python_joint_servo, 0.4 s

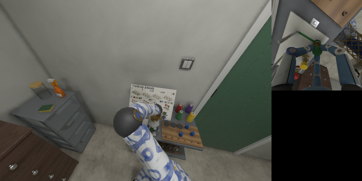R joints -73 51 -61 122 63 49 143, 410 160 63, 0 0 -100, -99 -16 0, 22, tips 0 -18 145, 16 10 146, -16 11 146. Torso joints 552. Base. Camera 20 177 786, 73 23 -65, 30 -95 0
arm.servo_j([-1.277, 0.883, -1.067, 2.125, 1.101, 0.863, 2.490])
arm.gripper.move(0.022)
arm.move_thumb(0.000, -0.018, 0.145)
arm.move_index(0.016, 0.010, 0.146)
arm.move_middle(-0.016, 0.011, 0.146)
torso.move(0.552)
base.move(0.000, 0.000, 0.000)

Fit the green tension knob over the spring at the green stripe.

arm.servo_j([-1.270, 0.877, -1.063, 2.126, 1.094, 0.855, 2.452])
arm.gripper.move(0.024)
arm.move_thumb(0.000, -0.019, 0.145)
arm.move_index(0.017, 0.012, 0.146)
arm.move_middle(-0.018, 0.012, 0.146)
